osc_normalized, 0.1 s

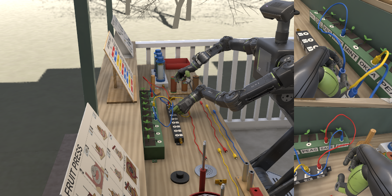R 507 -290 153, 28 38 -88, 81 -58 0, 12, tips 18 28 107, 17 66 108, 7 43 74, -10 40 66, -21 40 60. L 595 -87 63, 73 -31 -61, -40 -92 0, 3, tips 17 -34 107, 19 -58 108, 7 -45 62, -10 -43 55, -22 -42 50. Base. Camera 814 1607 886, -4 -92 -40, -100 5 -2

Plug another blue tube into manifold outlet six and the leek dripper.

[0.002, 0.003, 0.000, 0.000, 0.000, 0.000, 0.74, 0.000, 0.000, 0.000, 0.000, 0.000, 0.000, 0.000, 0.000, 0.000, 0.000, 0.000, 0.000, 0.000, 0.000, 0.000, 0.004, 0.000, -0.004, 0.000, 0.000, 0.000, 1.00, -0.006, 0.025, 0.019, -0.006, -0.019, 0.019, 0.000, 0.000, 0.000, 0.000, 0.000, 0.000, 0.000, 0.000, 0.000, 0.000, 0.000, 0.000]
